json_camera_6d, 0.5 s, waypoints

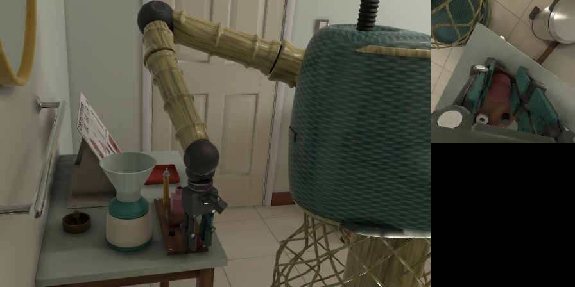R -47 250 1135, -6 93 36, -85 14 -50, 33. Camera 678, 6 -93 -35
{"arm": {"position": [-0.047, 0.250, 1.135], "rotation": [0.519, 0.332, -0.788, -0.853, 0.142, -0.502], "gripper": 0.033}}

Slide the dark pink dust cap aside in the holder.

{"arm": {"position": [-0.047, 0.252, 1.135], "rotation": [0.520, 0.333, -0.787, -0.853, 0.141, -0.503], "gripper": 0.047}}
